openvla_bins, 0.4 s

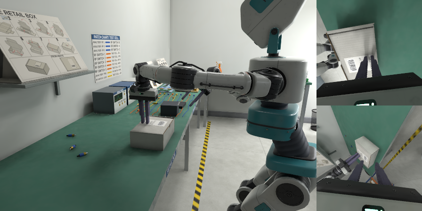R 162 -26 1238, -64 67 -38, 74 68 -5, 45. L -64 75 1117, 4 92 39, -96 -8 27, 13. Base. Camera 461, -1 -96 -26

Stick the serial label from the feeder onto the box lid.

128 128 128 128 128 128 90 125 108 94 127 129 135 89 128 128 128
